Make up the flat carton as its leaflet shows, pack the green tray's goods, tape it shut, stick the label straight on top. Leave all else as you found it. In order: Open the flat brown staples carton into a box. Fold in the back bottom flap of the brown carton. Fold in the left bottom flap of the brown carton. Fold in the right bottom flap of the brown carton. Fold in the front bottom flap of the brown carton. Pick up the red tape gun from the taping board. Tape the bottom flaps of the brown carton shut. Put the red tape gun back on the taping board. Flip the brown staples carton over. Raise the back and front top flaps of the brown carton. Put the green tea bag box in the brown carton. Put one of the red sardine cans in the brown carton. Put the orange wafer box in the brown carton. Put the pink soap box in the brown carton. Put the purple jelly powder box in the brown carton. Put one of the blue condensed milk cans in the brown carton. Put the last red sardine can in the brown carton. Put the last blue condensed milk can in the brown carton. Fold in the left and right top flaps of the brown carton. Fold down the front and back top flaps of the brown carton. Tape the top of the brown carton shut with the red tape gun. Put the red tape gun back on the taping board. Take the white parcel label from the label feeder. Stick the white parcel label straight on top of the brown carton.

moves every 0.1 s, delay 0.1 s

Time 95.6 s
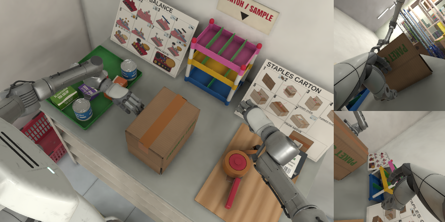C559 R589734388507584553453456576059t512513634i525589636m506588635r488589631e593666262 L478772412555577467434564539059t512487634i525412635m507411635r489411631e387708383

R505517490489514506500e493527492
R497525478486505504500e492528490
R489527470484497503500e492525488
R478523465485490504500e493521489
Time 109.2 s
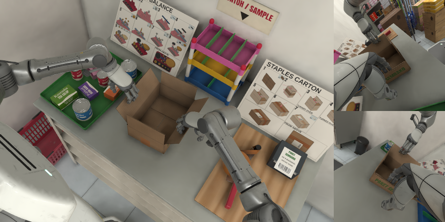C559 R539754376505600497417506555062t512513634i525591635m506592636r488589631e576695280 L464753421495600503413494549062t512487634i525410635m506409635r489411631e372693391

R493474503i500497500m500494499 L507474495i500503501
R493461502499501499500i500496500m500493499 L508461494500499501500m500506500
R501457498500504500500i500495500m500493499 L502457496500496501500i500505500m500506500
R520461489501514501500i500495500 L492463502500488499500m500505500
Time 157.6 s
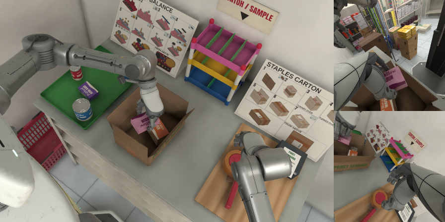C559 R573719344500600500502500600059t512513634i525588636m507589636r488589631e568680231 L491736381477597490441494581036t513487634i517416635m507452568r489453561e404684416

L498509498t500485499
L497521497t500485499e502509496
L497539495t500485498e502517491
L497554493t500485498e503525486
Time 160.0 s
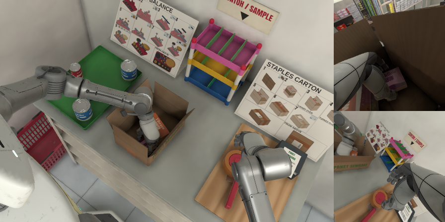C559 R573719344500600500502500600059t512513634i525588636m507589636r488589631e568680231 L490785378477597490441494581040t512489634i517413636m507452568r489453561e407706401

L499453499t500501500
L499441499i500497500m500501505r500502505e494474520
L498435499m500502508r500501506
L498433500i499498500m500502508r500501506
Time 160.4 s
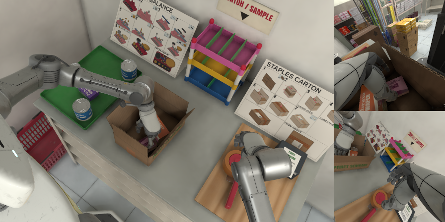C559 R573719344500600500502500600059t512513634i525588636m507589636r488589631e568680231 L490764378477597491441494581043t512490634i517410636m507453571r489455563e404699407

L497435502499498501500m500500506r500501505
L490445509499493500500m500499504r500502504
L481458517500488500500r500501503
L469475527501480500500
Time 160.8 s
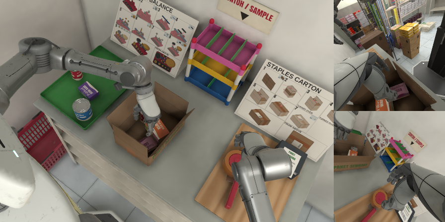C559 R573720344500600500502500600059t512513634i525588636m507589636r488589631e568680231 L488739381478597490436494576043t512490634i516408636m507453579r489456570e400687415

L460488537503473499500m500500501r500500501
L455495542503470499500
L454498543503468499500
L454502543504468499500
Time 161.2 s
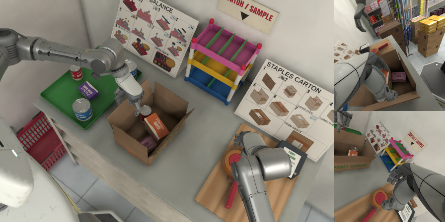C559 R572719344500600500502500600059t512513634i525588636m507589636r488589631e568680231 L470734399485598486409492540043t512490634i516408636m507453580r489457571e368679415

L455506542504469499500
L456512541504469499500
L457517541504469499500
L457524541504470499500
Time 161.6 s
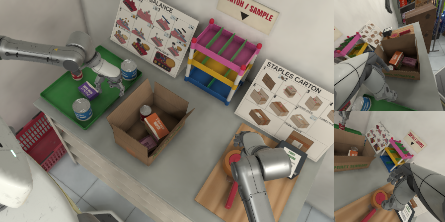C559 R573719344500600500502500600059t512513634i525588636m507589636r488589631e568680231 L455738416493599486400493500043t512490634i516408636m507453580r489457571e350675410

L457529540504470499500
L457533539505470499500
L458534538505470499500
L459535538504470499500
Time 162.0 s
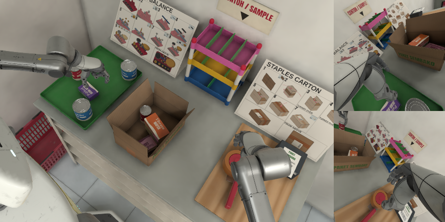C559 R573719344500600500502500600059t512513634i525588636m507589636r488589631e568680231 L437750434500599489410496457043t512490634i516408636m507453580r489457571e335678400

L461533536504472500500
L469527528504478500500
L479518518503485500500
L490509508
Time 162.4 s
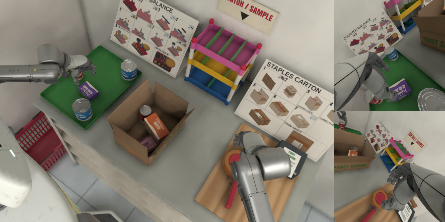C559 R572719344500600500502500600059t512513634i525588636m507589636r488589631e568680231 L423763450505600495433499426043t512490634i516408636m507453580r489457571e330691388

L497503501501498501500
L500500499
hold
hold
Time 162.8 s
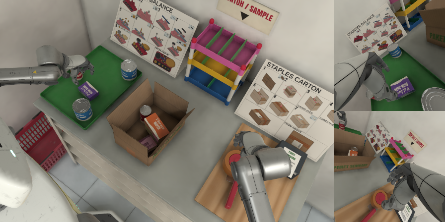C559 R573719344500600500502500600059t512513634i525588636m507589636r488589631e568680231 L422764450504600495434499425043t512490634i516408636m507453580r489457571e330692387

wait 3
L501499499
L502499499
hold
hold
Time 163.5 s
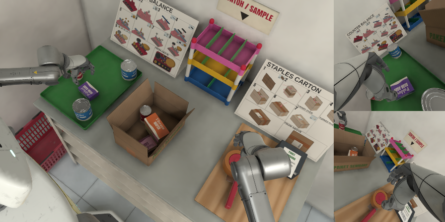C559 R573719344500600500502500600059t512513634i525588636m507589636r488589631e568680231 L423764450504600495434499425043t512490634i516408636m507453580r489457571e331692387

hold
L499508498t500498500i501502500
L499519498t500501500i500500499
L499533497t500498500i500502500
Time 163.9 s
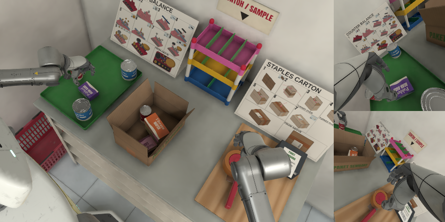C559 R573719344500600500502500600059t512513634i525588636m507589636r488589631e568680231 L423766450504600495434499425042t512489634i516409636m507453580r489457571e331693387

L500542497t500501500i500499500
L500542497501499500500i500499500
L500534498t500501500
L499523498
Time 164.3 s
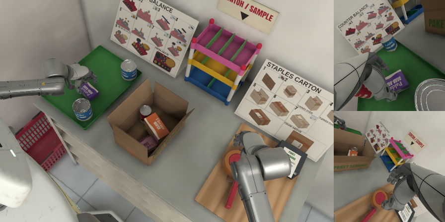C559 R573719344500600500502500600059t512513634i525588636m507589636r488589631e568680231 L423783449504600496434499425043t512490634i516409635m507453580r489457571e336703383

L499513499
L499506499
hold
hold
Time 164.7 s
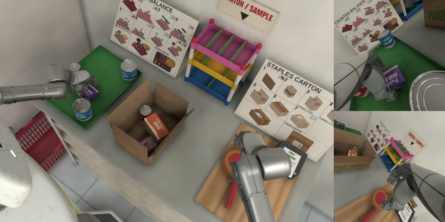C559 R573719344500600500502500600059t512513634i525588636m507589636r488589631e568680231 L423789449504600496434500425043t512490634i516408635m507453580r489457571e339707381

hold
Lt500499500i500504500
Lt500497500i500505500
Li500505500
Li500505500
Lt500498500i500505500
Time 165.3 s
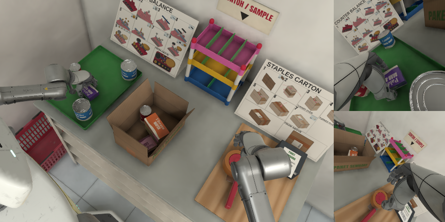C559 R573719344500600500502500600059t512513634i525588636m507589636r488589631e568680231 L423789449504600496434500424038t512488634i516413635m507453580r489457571e339707381

Lt500498500i500501500
Lt500498500i500499500
Lt500497500
hold
Lt500501500
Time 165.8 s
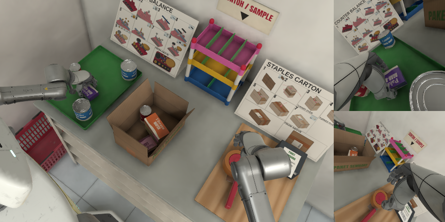C559 R573719344500600500502500600059t512513634i525588636m507589636r488589631e568680231 L423789449504600496434500424035t513485634i516414635m507453580r489457571e339707381

Lt500498500i500505500m500500499
Lt500493499i501510499m500500497r500500497
Lt500489499i501512499m500500496
Lt500489499r500500497
L500496499t501488499i501511499m500500497r500500497
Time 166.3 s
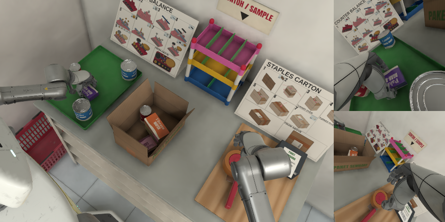C559 R573719344500600500502500600059t512513634i525588636m507589636r488589631e568680231 L423789449504600496434500424033t513485634i516417635m507453577r489457568e339707381

L500491499t501488498m500500497r500500497
L500477500t501488498i501511498m500500497r500500497
L499460499t501488499i501512498m500500497r500499497
L500447498500501500500t501489499m500500497r500499497e483467515
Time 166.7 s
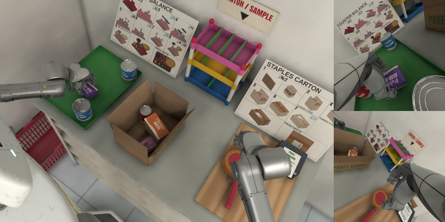C559 R573719344500600500502500600059t512513634i525588636m507589636r488589631e568680231 L423782449504600496435500424032t513484634i517417635m507453573r489456565e337705382

L503440496500503500500t501488499m500500497r500499497
L509440492500508500500t501488499m500500497r500499498
L516446486499515500500t501488499m500499497r500499498
L523452479499521500500t501488499r500498499
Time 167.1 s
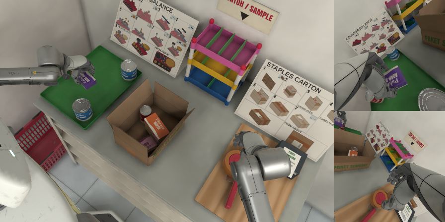C559 R572719344500600500502500600059t512513634i525588636m507589636r488589631e568680231 L425759447504600496429500430033t513484634i517418635m507453569r489455561e330691388

L529458473499526500500t501488498m500499499
L533461469499530500500t501488498
L535464467500532500500t501488498
L536468465500532499500t501488499
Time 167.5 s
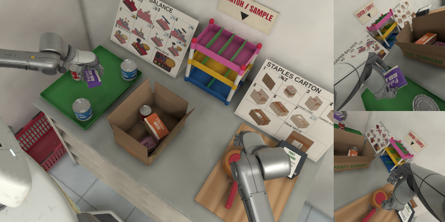C559 R573719344500600500502500600059t512513634i525588636m507589636r488589631e568680231 L437742435502600495407500462033t513484634i517418635m507452568r489453560e331673398

L538474463499531499500t501488499
L542482462499531500500t501488499
L545490459499531500500t501488499
L547496457499530500500t501488499
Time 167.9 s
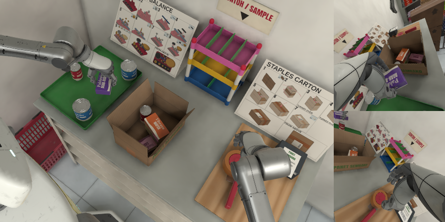C559 R572719344500600500502500600059t512513634i525588636m507589636r488589631e568680231 L453733419499600495400499507033t513484634i517418635m507452568r489453560e341667408

L548500455499530500500t501488499
L549503454499530500500t501488499
L549504454500529500500t501488498
L547504456500528499500t501488498
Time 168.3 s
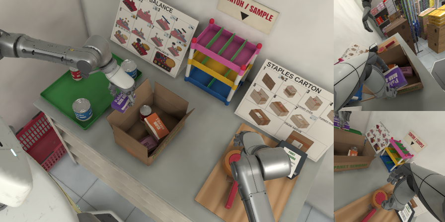C559 R573719344500600500502500600059t512513634i525588636m507589636r488589631e568680231 L473734400496600495413499549033t513484634i517418635m507452568r489453560e363676415

L545503458500527499500t501488498
L536502465500522500500t501488499
L524501475500515500500
L512500487500509499500
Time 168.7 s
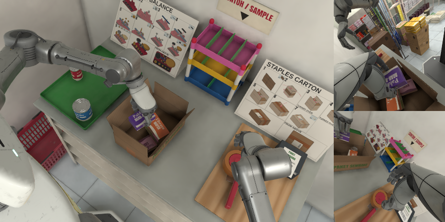C559 R573719344500600500502500600059t512513634i525588636m507589636r488589631e568680231 L490736384495600497436499577033t513484634i517418635m507452568r489453560e390682417

L503499495
hold
hold
hold
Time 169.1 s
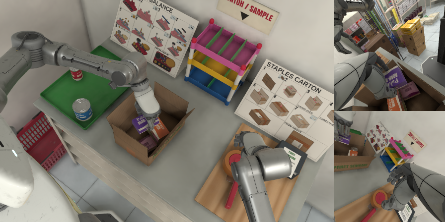C559 R573719344500600500502500600059t512513634i525588636m507589636r488589631e568680231 L492736382495600497440499580033t513484634i517418635m507452568r489453560e395683417

hold
hold
L498499500
hold
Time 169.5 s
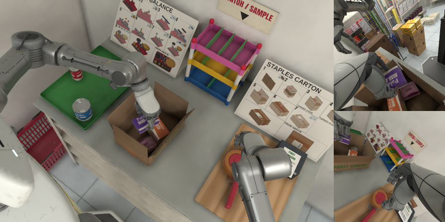C559 R573719344500600500502500600059t512513634i525588636m507589636r488589631e568680231 L492736382495600497440500580033t513484634i517418635m507452568r489453560e395683417

hold
hold
L498507499
L498518497
